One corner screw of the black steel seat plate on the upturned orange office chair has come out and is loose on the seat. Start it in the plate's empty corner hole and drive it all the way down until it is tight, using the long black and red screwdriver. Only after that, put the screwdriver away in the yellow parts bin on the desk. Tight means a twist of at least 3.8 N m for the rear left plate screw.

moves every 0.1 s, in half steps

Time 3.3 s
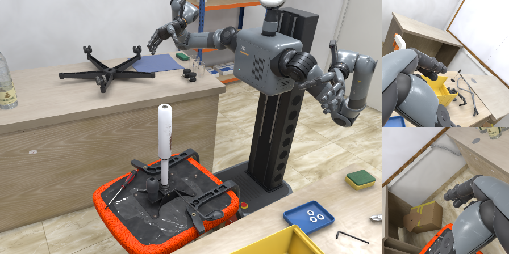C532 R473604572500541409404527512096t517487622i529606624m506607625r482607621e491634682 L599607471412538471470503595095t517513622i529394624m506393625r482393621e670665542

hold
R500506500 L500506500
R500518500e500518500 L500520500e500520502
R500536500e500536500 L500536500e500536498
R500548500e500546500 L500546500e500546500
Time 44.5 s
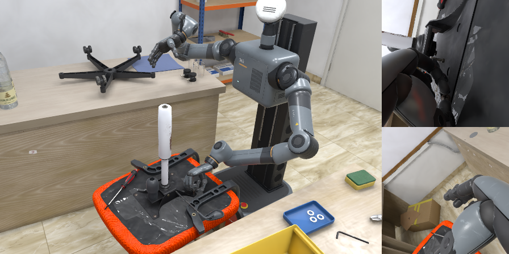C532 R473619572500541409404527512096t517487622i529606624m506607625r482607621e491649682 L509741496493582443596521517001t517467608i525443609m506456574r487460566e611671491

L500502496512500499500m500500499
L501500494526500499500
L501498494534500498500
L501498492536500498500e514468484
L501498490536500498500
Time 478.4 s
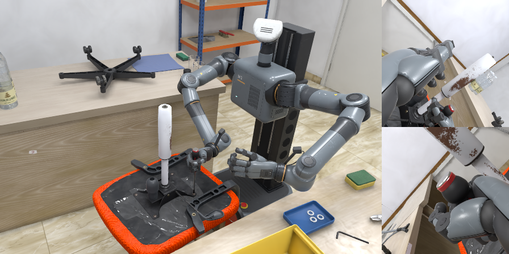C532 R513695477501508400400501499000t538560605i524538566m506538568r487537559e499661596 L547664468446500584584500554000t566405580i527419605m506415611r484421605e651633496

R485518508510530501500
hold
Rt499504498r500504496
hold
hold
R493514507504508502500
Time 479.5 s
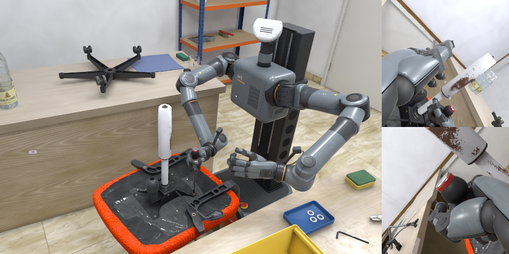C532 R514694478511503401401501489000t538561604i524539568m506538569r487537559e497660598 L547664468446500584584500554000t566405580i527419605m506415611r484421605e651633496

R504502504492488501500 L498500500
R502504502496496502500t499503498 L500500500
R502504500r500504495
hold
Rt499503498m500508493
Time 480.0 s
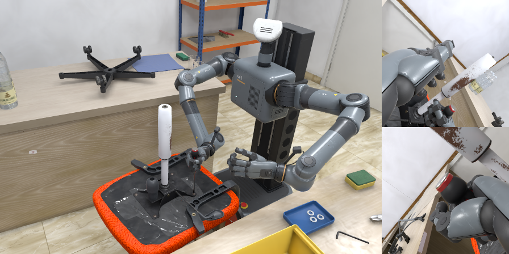C532 R515694479518500402402500482000t538562604i524540569m506539569r487537559e496659599 L547664468446500584584500554000t566405580i527419605m506415611r484421605e651633496

Ri501508494r500505495 Lt504504502i500499503
R500504500 Lt513528518i500493513m500497504r501507498
R498504500m500507493 Lt503559536i501480517m500490509r502523489
Lt471584541i502479514m500483512r502534474
Ri501508494m500507492 Lt446579527i501484505m500485508r502529469
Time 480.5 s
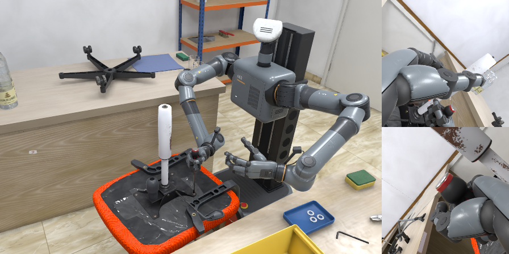C532 R515694478517501402402500483000t538562604i524540569m506539569r487537559e496659599 L547664468446500584584500554057t561472621i529395623m506401622r486450588e651633496

Lt449554509i500496501m500491504r501515476
Ri501508493m500507492 Li500500501m500494501
Ri501507493m500507492 Lt486512497m500496501r500501494
Rm500507491 Lr500501496
R500504500498500500500i501507493 Lr500501497
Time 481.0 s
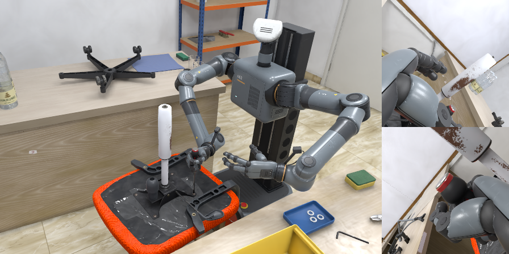C532 R515694478517501401401500483000t538561604i524539569m506538568r487537559e496659599 L547664468446500584584500554095t518513622i529394623m506393624r487459568e651633496

hold
Ri501507492 L498500498
L492498497498496502500
Rm500507491 L483492494498492504500
Ri501507492 L473488489496488504500
L463484486493484505500
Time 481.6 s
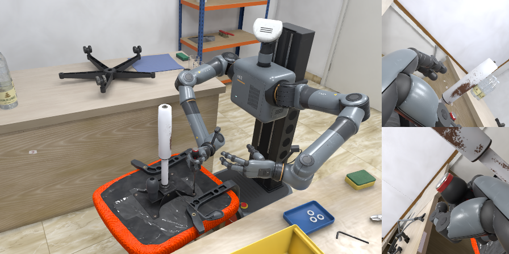C532 R515694478517501401401500483000t538561604i524539568m506538568r487537559e496659599 L543663466442500581581503558095t517513622i529394623m506393625r487460567e650632496

Ri501507491 L454480482491478507500
R498504502 L446474480491474507500
Ri501506491r499506496 L443472475491470505500
L441472473490466503500
R498504500 L439472473490464499500
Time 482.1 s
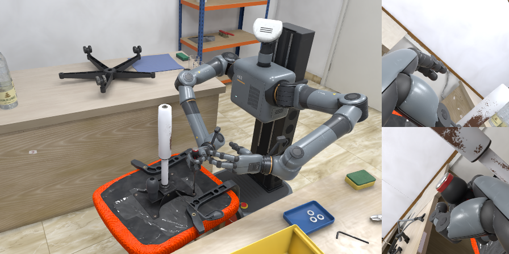C532 R515694479517501401401500483000t538561604i524539568m506538567r487537559e496659599 L529656460424504564564512576095t517513622i529394623m506393625r487460567e648631495

Rt499503498 L439472473490462497500
L443476475493460493500
L448482480493460487500
Ri501506491 L453490484494460481500
L459498489497462475500
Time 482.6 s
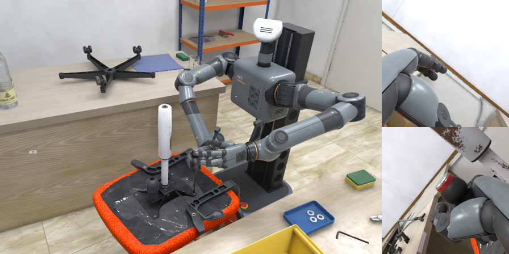C532 R515694479517501401401500483000t538561604i524539568m506538567r487537559e496659599 L513651453407516533536514592095t517513622i529394623m506393625r487460567e644630493

L466506498498466468500
L475510507496470463500
L482512516493476457500
Ri501506490 L486510520491480453500
L493510527490484448500
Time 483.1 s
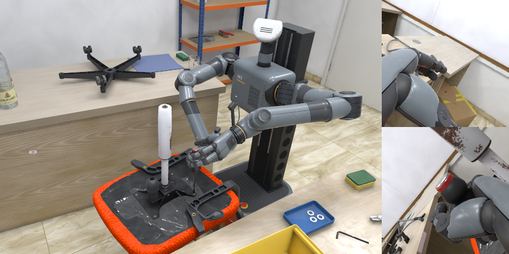C532 R515694479517501401401500483000t538561604i524539568m506538567r487537558e496659599 L507655454414550508515510598095t517513622i529394623m506393625r487460567e639627491

Rr499507497 L502510534490490446500
L511510540490494446500
L519508546492498445500
L526506549494502445500
L530502552496504449500
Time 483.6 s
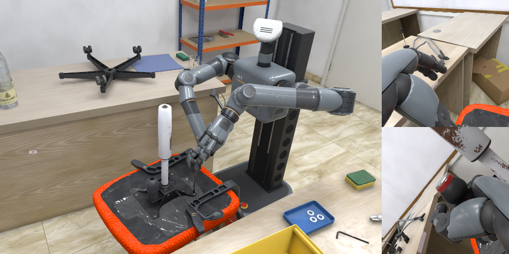C532 R515694479517501401401500483000t538560604i524538568m506538567r487537559e496659599 L511658464444583500515511598095t517513622i529394623m506393625r487460567e631622489

L534500550498504451500
L537498549499506454500
L537496543499506460500
L534494538500506464500
L531494532500506470500
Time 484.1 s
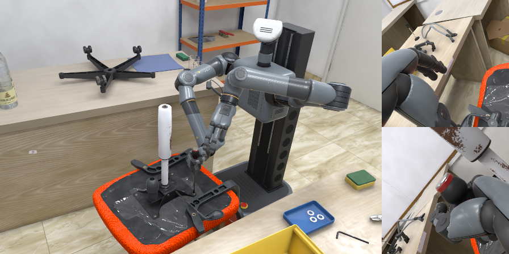C532 R515694479517501401401501483000t538560604i524538568m506538567r487537559e496659599 L524658478485599500524504597095t517513622i529394623m506393625r487460567e625618490

L523494525501506476500
L518496518500504482500
L511498511501502488500
L504500504
L500500500500500498500
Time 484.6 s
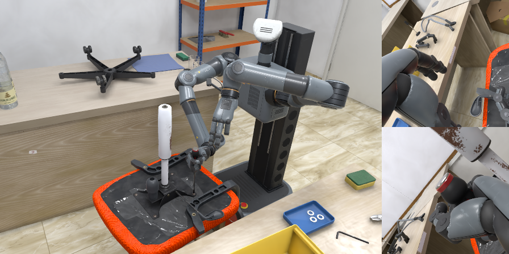C532 R515694479517501401401501483000t538560604i524538568m506538567r487537559e496659599 L529657483500600500528500596095t517513622i529394623m506393625r487460567e624617490

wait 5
L498500498
hold
hold
hold
hold
Ri501506489
hold
hold
L481510510t500495502i499505502m500503500
Rt499503498 L461518522t500492502i499508502m500508500
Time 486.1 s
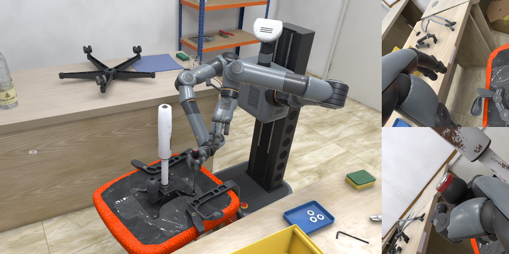C532 R515694479517501401401501483000t538560604i524538567m506538567r487537559e496659599 L527658484500600500528500596095t517512622i529395624m506393625r487460567e622616490

L455520527i499509501m500512500
L455520527t499494500i499508500m500512500
L457520525t499491500i499510500m500512500
L457520525t500489500i499511500m500511500
Ri501506490 L455518525t500489500i499511500m500511500
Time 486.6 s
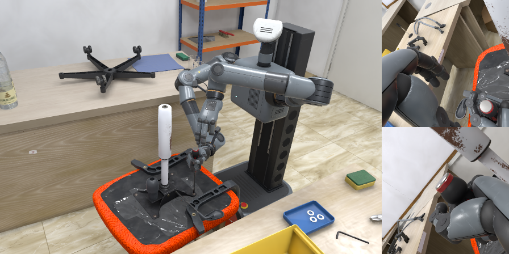C532 R515694479517501401401501483000t538560604i524538567m506538567r487537559e496659599 L515663491500600500528500596070t517498624i527411625m506411625r487460567e608614490

L457518523t500489500i500504500m500505500
L474512513t500496500i500504500m500504500
L491504505t500497500m500502500
Lt500498500i500502500
Lt501486499i500507500m500507499r500500498
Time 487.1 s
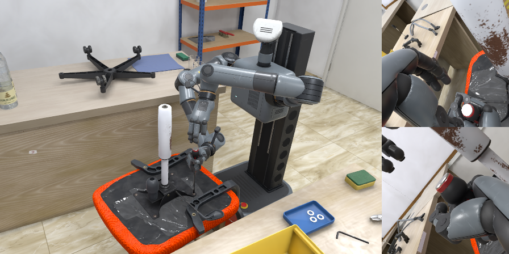C532 R515694479517501401401501483000t538560604i524538567m506538567r487537559e496659599 L510665494500600500528500596054t517489624i527418625m506418625r487460567e602614490

L498504500t500497500i500503500m500503500r500501500
L498516500t500495500i500504500m500504500r500500499
L498530500t500491499i499507499m500507499r500500497
L498536502t500499500i500502500m500501500r500500501
L498536504t500493499i500505500m500504500r500500499
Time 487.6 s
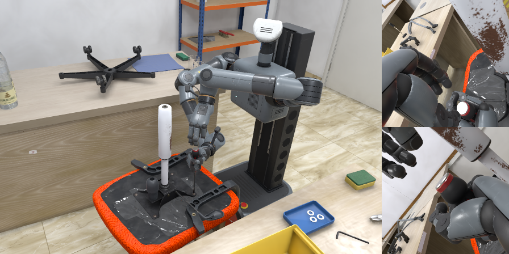C532 R515694479517501401401501483000t538560604i524538567m506538567r487537559e496659599 L509670494500600500528500596034t517477623i526427624m506426624r487460565e601615489

L498536502t500503500i500499500m500500501r500500502
L498534502
L500522502i500499500
L500508500
Rm500507492
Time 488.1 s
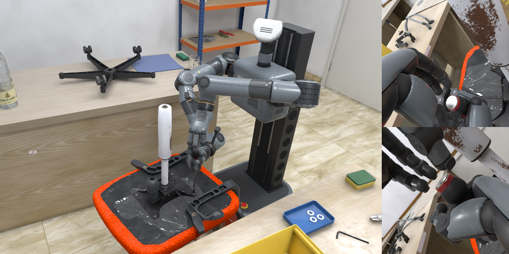C532 R515694479517501401401501483000t538560604i524538567m506538567r487537559e496659599 L509677495500600500528500596037t517480623i526426625m506426625r487460566e600617489

hold
L500500500500498500500m500501500
L500502500500484500500m500501500
L498502500500472500500
L498504500500466500500t500499500i500501500
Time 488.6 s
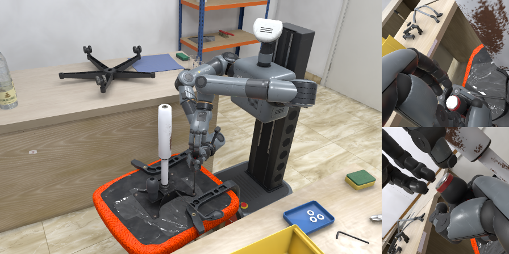C532 R515694479517501401401501483000t538560604i524538567m506538567r487537559e496659599 L509677495500600500517500598036t517480623i526426625m506427625r487460566e597616489

L498504500500464500500
Rr499508497 L498504498500466500500t500496500i500502500m500502500
L498504498500468500500t500499500m500501500
L500508500500474500500t500497500i500502500m500502500
L500512500500482500500t500493499i500505499m500504499r500500498
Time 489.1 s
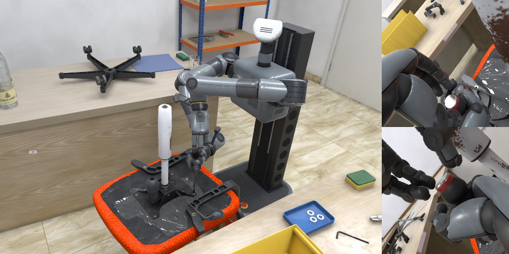C532 R515694479517501401401501483000t538560604i524538567m506538567r487537559e496659599 L509679495500600500486500599031t517477623i526429625m506429625r487460566e589617491

L498518498500490500500t500499500i500501500m500501500r500500501
L498520498r500500501
L500514500r500500501
Lm500499500
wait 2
Rr499507497 Lt500496500i500505500m500505500
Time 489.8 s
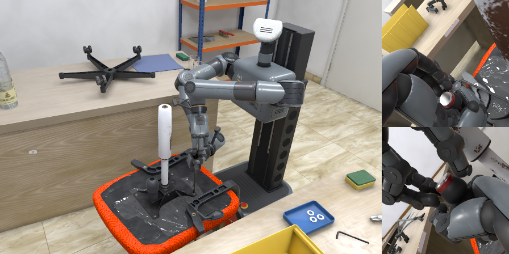C532 R515694479517501401401501483000t538560604i524538567m506538567r487537559e496659599 L509682495500600500483500599030t517476623i526430625m506429624r487460567e588618491

hold
Li500505500m500505500
Lt500497500m500505500
Lt500497500i500500499m500505500
Rm500508493 Lm500501500
Lt500494498i500505499m500504498
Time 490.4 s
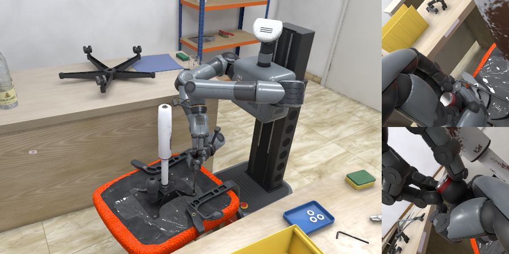C532 R515694479517501401401501483000t538560604i524538567m506538567r487537559e496659599 L509682495500600500483500599020t517472623i525433624m506436625r487460567e588618491

Lt502478493i499513497m500511495r500500497
Lt504465484i498520494m500519491
Lt505462481i498521492m500520490r500500497
Lt506462481i498522492m500521489r500500497
Rm500507492 Lr500500497
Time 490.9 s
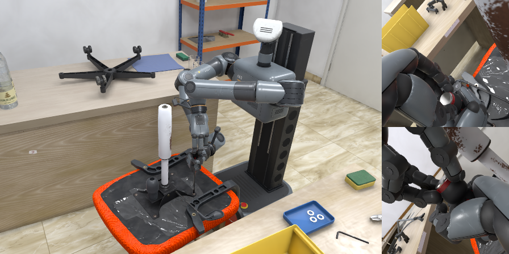C532 R515694479517501401401501483000t538560604i524538567m506538568r487537559e496659599 L509682495500600500483500599015t516469623i525436624m506436625r487460562e588618491

Lr500500497
Lr500500497
hold
Rt499501500i500500502m500501499r500500501 Li498522491r500499497
Rt499490509i499499523m500500510r500500503
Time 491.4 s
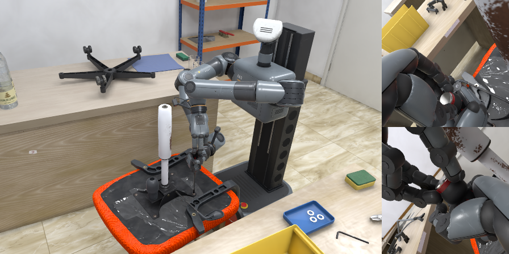C532 R515694479517501401401501483000t538559605i524538569m506537569r487536560e496659599 L509682495500600500483500599015t516469622i525436625m506436625r487459558e588618491

Rt493466520i500517549m500514538r501500528
Rt486447519i503553555m500545553r499523554 Lm500522489r500499499
Rt486450510i505563538m500566544r496557556
Rt487460500i504548509m500549520r495563534
Rt490476496i502521497r496544509
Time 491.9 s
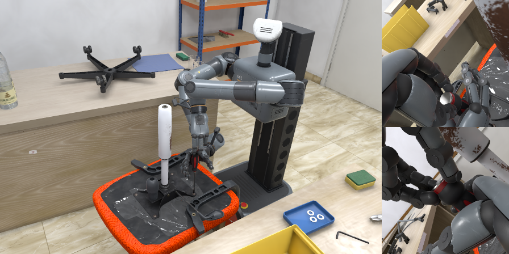C532 R515694479517500401401500483086t522496625i528599626m506597626r484590623e496659599 L509682495500600500483500599015t516468622i525436625m506436625r487458557e588618491

Ri501510497m500513499r498518499
Rr499511498
Rm500507499r499509499
hold
R506498501500492500500t500502501i500499501r500499500
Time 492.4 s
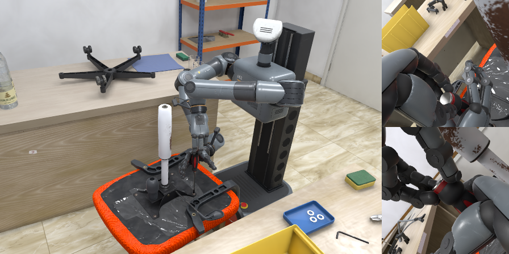C532 R515694479518500402402500482096t517487622i529605624m506607624r482607621e496659599 L509682495500600500483500599015t516468622i525436625m506436625r487458557e588618491

R513494506498478500500t500509503i500494502m500497501r500497500
R517492510498468500500t500504501i500497501m500495500r500495500
R516494514500464500500t500511503i499492502m500495501 L498502502
R514496516500464500500t500501500i500499500m500499500r500499500 Lt508463482r500499500
R513496514500464500500i500500499r500497500
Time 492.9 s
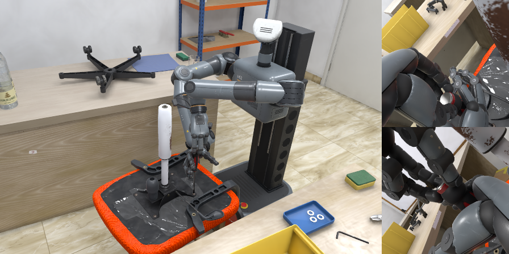C532 R520693482546499411411500454087t517496624i528595627m506602625r482602621e491655605 L509682495500600500483500599015t516469623i525436624m506437625r486457557e588618491

R511496511500464500500t500510502i500501500m500497500r500495500
R511494511500464502500t500527502i500491501m500492500 L500502500500500500500
R509494511500464502500t501530501i499489501m500491500e495472505
R509496509500464502500t502536496i499482501m500490500e505466491
R509496509500464502500t501517498i500492501m500496500
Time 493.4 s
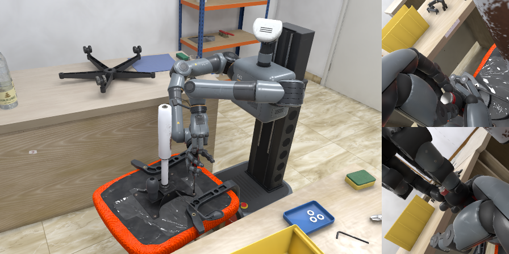C532 R523692486573499431431499427039t518532625i527582628m506592625r483597621e489649608 L509682495500600500483500599015t518469623i525436624m506437625r486457557e588618491

R509496511502464500500t499476499i501508499m500491500r501485500
R509496511502464500500t498474499i501506496r501487500
R509496511500464502500t499475498i501509495m500499499r500495500
R505498509500472502500i500503495
Ri500503498
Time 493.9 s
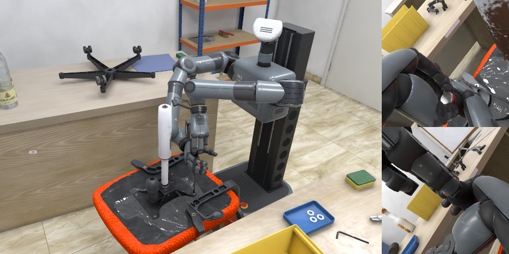C532 R525692490590500456456500410067t517506623i528590623m506588624r484588621e494642601 L509682495500600500483500599015t518469623i525436624m506437625r486457557e588618491

R502498500i500499501m500501500
hold
hold
R502498496t500503500i500496500r500498500
R503498492t500508500i500494500m500498500r501493500
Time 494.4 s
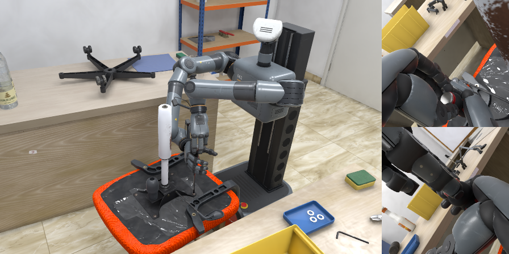C532 R525692490589500455455500411066t517506623i527587624m506589624r484588621e494641601 L509682495500600500483500599015t518469623i525436625m506437625r486457557e588618491

Rt500513500i499492500m500497500r500498500
R502500496500498500500t500500501i500500501m500498500 Lt504463482i498523491
Rt500496500
hold
Ri500502500
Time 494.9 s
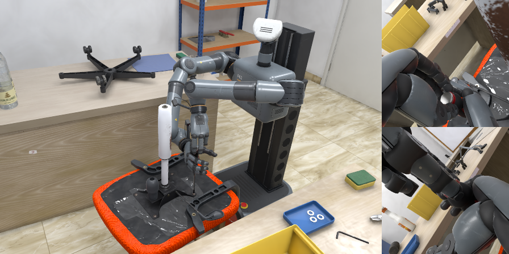C532 R525692489590500456456500410062t517508623i527586625m506587624r484586621e495642600 L509682495500600500483500598015t518469623i525436625m506437625r486457557e588618491

Rt516505501i501509499m500504501
Rt543530494i503528493m500518501r499511500
Rt555555478i505546480m500546492r497528496
Rt538572461i505544475m500554483r495547484
Rt501569456i503526482m500541481r496542479
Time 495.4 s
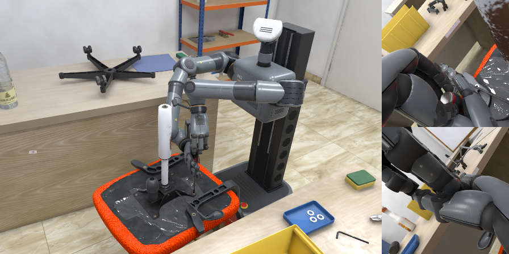C532 R525692489590501456456499410054t578566598i532635605m506638615r480624613e495642600 L509681494500600499482501598015t520468623i525435625m506437625r486457556e588618491

Rr497525484
Rt477531482i500503497m500509491r499510491 L503504506t499466483i498524490m500523487
Rt477522493i498487509m500496503r500504496
R502492498t479512503i493436516m500450520r502477515 Lt496467484
R504492498t470504510i492406486m500402501r507423514
